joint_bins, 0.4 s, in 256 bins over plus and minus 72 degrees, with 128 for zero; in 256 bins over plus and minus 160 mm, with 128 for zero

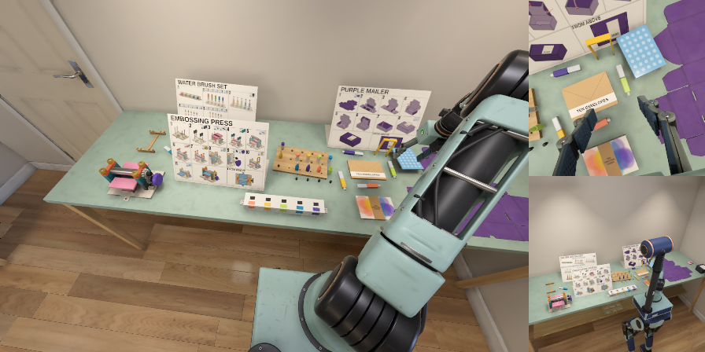R joints 35 49 -3 74 15 44 -42, 588 -374 176, 27 -3 -96, -8 -100 1, 77. Torso joints 427. Base. Head 6 53. Camera -8 143 754, 60 6 -80, 11 -99 0

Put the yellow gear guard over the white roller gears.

128 127 128 129 128 128 128 143 128 208 125 128 128 128
